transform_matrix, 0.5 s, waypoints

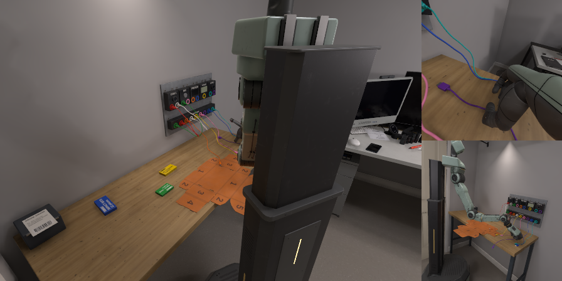R 710 -314 19, 34 24 -91, 58 -82 0, 15, tips 22 32 128, 23 81 130, 8 52 90, -14 49 80. Base. Camera -448 383 689, 82 -35 -45, -39 -92 0
matrix: 0.746 0.575 0.336 0.710 0.524 -0.818 0.237 -0.314 0.411 -0.001 -0.912 0.019; gripper: 0.015; thumb: 0.022 0.032 0.128; index: 0.023 0.081 0.130; middle: 0.008 0.052 0.090; ring: -0.014 0.049 0.080
base: 0.000 0.000 0.000

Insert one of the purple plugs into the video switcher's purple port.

matrix: 0.732 0.576 0.364 0.795 0.515 -0.817 0.258 -0.243 0.446 -0.002 -0.895 0.026; gripper: 0.016; thumb: 0.022 0.031 0.129; ring: -0.013 0.048 0.079
